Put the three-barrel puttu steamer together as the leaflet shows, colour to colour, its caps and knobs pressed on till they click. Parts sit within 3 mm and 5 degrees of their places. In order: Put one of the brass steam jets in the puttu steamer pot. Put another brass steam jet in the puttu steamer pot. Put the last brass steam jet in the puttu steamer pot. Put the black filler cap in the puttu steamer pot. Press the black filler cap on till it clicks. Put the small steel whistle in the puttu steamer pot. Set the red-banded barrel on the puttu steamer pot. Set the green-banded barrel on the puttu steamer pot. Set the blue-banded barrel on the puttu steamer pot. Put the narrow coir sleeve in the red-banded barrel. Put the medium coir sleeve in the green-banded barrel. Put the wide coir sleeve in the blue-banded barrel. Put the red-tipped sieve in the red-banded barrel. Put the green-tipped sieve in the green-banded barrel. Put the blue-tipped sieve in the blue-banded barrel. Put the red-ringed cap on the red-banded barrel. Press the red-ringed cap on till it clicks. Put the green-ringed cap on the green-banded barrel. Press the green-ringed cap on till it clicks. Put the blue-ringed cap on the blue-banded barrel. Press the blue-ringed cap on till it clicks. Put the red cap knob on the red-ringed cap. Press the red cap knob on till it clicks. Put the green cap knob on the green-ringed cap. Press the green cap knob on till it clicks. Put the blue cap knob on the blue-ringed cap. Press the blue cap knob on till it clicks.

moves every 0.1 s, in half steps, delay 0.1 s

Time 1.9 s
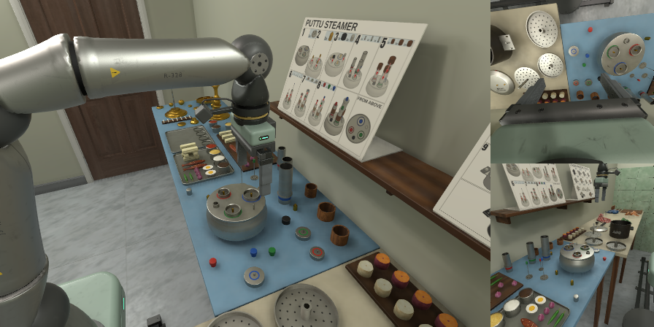C531 R499576367500600500465500593110e417521329

hold
B500504500
B500513500
B500526500
B500538500
B499548500
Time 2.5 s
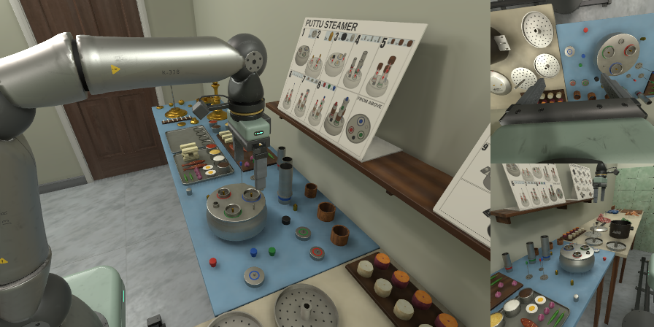C531 R496576374500600500465500593110e415521334

B499555500
B500559500
B500561500
B499561500
B499557500
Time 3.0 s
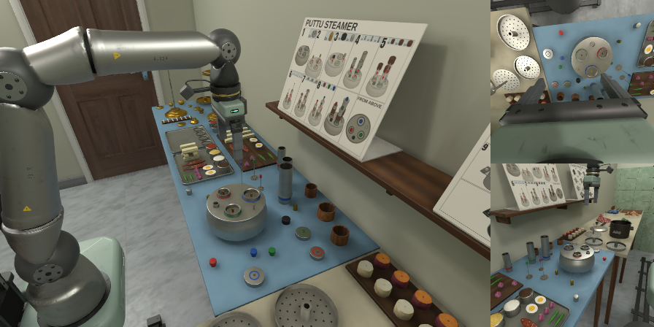C531 R484576404500600500464500593110e404521363

B500551500
B500542500
B500532500
B500520500
hold
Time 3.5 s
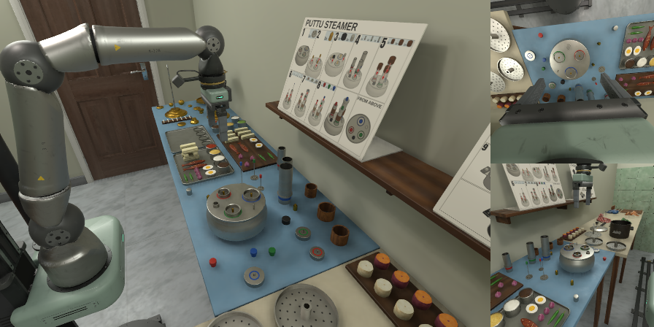C531 R475576427500600500464500593110e394521387

hold
hold
hold
hold
hold
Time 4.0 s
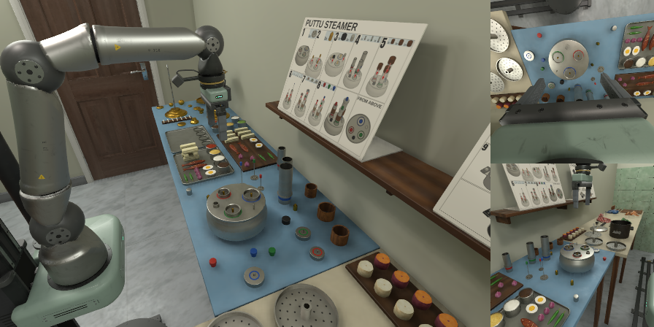C531 R475576427500600500465500593110e393521389

R510488501502496499500
R524482502501490497500
R549506504501484495500
R572536509505478493500
R579558510506472490500
